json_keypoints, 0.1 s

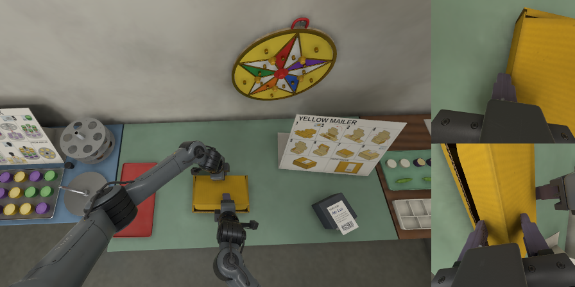R 293 -41 126, 50 1 -86, 86 0 50, 56. L 427 -33 74, 0 -26 -97, -100 0 0, 0. Base. Head 0 69. Camera 216 0 978, 36 0 -93, 0 -100 0
{"right": {"points": [232.5, -42.2, 230.0, 260.4, -41.3, 107.3, 325.7, -41.1, 145.5]}, "left": {"points": [426.2, -1.9, 189.9, 416.7, -32.9, 74.0, 436.7, -32.8, 74.0]}, "base": [0.0, 0.0, 0.000], "head": [0.001, 1.199]}

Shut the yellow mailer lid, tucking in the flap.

{"right": {"points": [229.1, -43.1, 219.7, 250.4, -42.2, 94.9, 321.5, -42.1, 133.2]}, "left": {"points": [425.9, -2.2, 189.8, 416.0, -33.2, 73.9, 436.1, -33.2, 73.9]}, "base": [0.0, -0.1, 0.000], "head": [0.004, 1.198]}
